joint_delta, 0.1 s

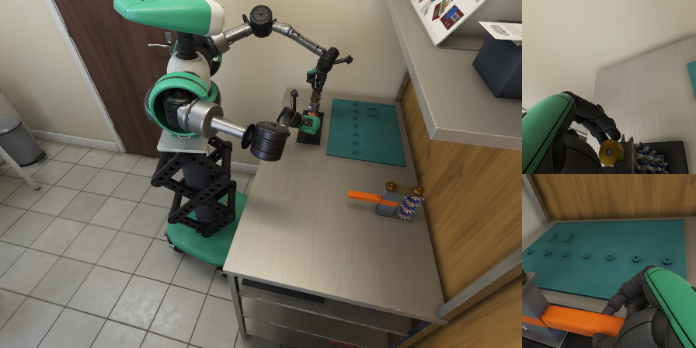R joints 91 31 -110 108 -164 46 -33, 525 67 88, 18 70 -69, 97 -25 -1, 9, tips 15 30 124, 16 64 125, 7 45 63, -10 42 56, -22 42 51. L joints 117 22 -128 70 96 -99 139, 574 246 163, 0 -1 -100, 18 -98 1, 25, tips 15 -25 125, 24 -64 126, 6 -66 125, -10 -41 66, -21 -39 60. Torso joints 264. Base. Camera 261 -956 815, 2 70 -71, 100 -4 -1

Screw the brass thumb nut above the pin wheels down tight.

R500499500500500501500491t502517495i502484495m500500500r499501499l501499501 L537594514670362600341482t501483495i499505498m500508497r500500497l500500497 B500500500
